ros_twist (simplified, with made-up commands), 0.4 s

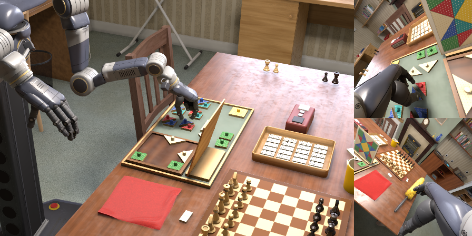R 324 -449 362, 0 0 -100, 100 0 0, 96, tips 15 -12 123, 21 106 124, 4 106 125, -13 107 122, -28 104 102. L 520 201 61, 0 0 -100, -95 -30 0, 12, tips 15 -27 124, 15 -66 126, 7 -43 74, -10 -40 66, -21 -39 60. Base. Camera 873 -1413 1024, -20 84 -51, 97 25 2

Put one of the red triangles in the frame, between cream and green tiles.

right_twist: {linear: {x: 0.000, y: 0.000, z: 0.000}, angular: {x: 0.00, y: 0.00, z: 0.00}}
right_gripper: {position: 0.096}
right_thumb: {thumb_x: 0.000, thumb_y: 0.000, thumb_z: 0.000}
right_index: {index_x: 0.000, index_y: 0.000, index_z: 0.000}
right_middle: {middle_x: 0.000, middle_y: 0.000, middle_z: 0.000}
right_ring: {ring_x: 0.000, ring_y: 0.000, ring_z: 0.000}
right_little: {little_x: 0.000, little_y: 0.000, little_z: 0.000}
left_twist: {linear: {x: -0.044, y: 0.219, z: 0.001}, angular: {x: -0.01, y: 0.00, z: 0.56}}
left_gripper: {position: 0.013}
left_thumb: {thumb_x: 0.000, thumb_y: 0.000, thumb_z: 0.000}
left_index: {index_x: 0.000, index_y: 0.000, index_z: 0.000}
left_middle: {middle_x: 0.000, middle_y: 0.000, middle_z: 0.000}
left_ring: {ring_x: 0.000, ring_y: 0.000, ring_z: 0.000}
left_little: {little_x: 0.000, little_y: 0.000, little_z: 0.000}
cmd_vel: {linear: {x: 0.000, y: 0.000}, angular: {z: 0.000}}
